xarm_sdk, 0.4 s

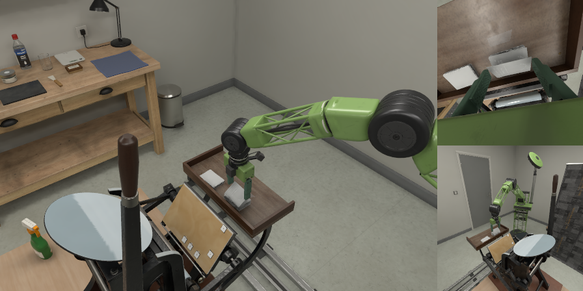R 1067 -113 1108, -2 -3 -100, -88 48 1, 84. Base. Camera 751 706 2006, 34 -70 -62, -90 -43 0
arm.set_servo_cartesian([1066.7, -113.5, 1107.7, 179.7, -2.0, -118.4])
arm.set_gripper_position(689)
base.move(0.0, 0.0, 0.0)

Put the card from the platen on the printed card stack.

arm.set_servo_cartesian([1066.6, -113.5, 1107.5, 179.7, -2.0, -118.4])
arm.set_gripper_position(788)
